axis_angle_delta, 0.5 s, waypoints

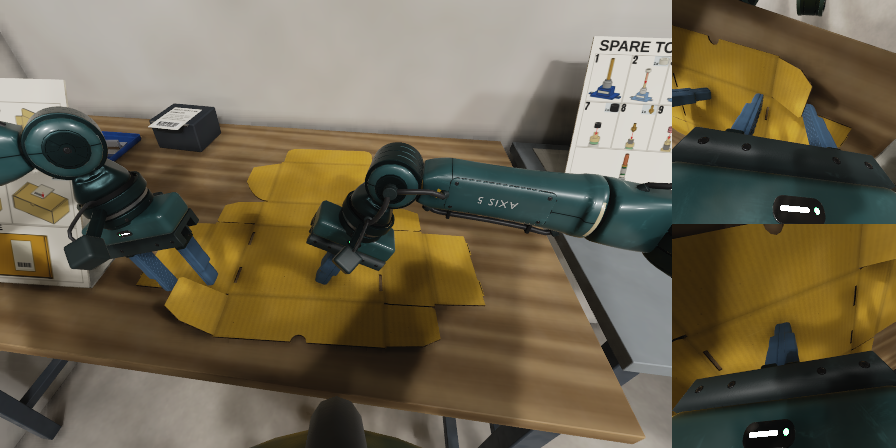R 439 19 16, 4 42 -91, 8 90 42, 0. L 395 203 62, -3 -28 -96, 7 96 -29, 56. Base. Head 0 42. Camera 111 0 415, 74 0 -67, 0 -100 0

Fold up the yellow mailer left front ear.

right position: 0.0 0.1 -1.0; rotation: -0.53 0.83 -0.14 0.5
left position: 0.1 0.7 -2.9; rotation: -0.99 0.13 -0.09 3.9; gripper: 5.6
